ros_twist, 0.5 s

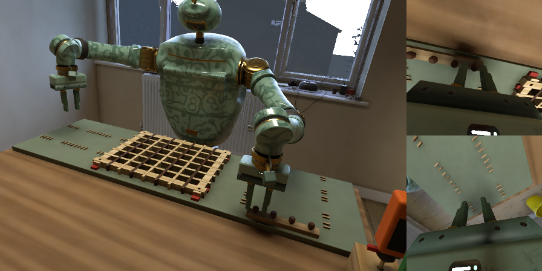R 480 -359 905, 0 0 -100, 93 -36 0, 30. L 640 379 826, 0 -1 -100, -1 -100 1, 29. Base. Camera 1196 416 1231, -87 -30 -39, -36 93 8

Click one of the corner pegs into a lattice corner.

right_twist: {linear: {x: 0.000, y: 0.000, z: 0.000}, angular: {x: 0.00, y: 0.00, z: 0.00}}
right_gripper: {position: 0.030}
left_twist: {linear: {x: -0.002, y: 0.000, z: 0.008}, angular: {x: 0.00, y: 0.00, z: 0.00}}
left_gripper: {position: 0.000}
cmd_vel: {linear: {x: 0.000, y: 0.000}, angular: {z: 0.000}}
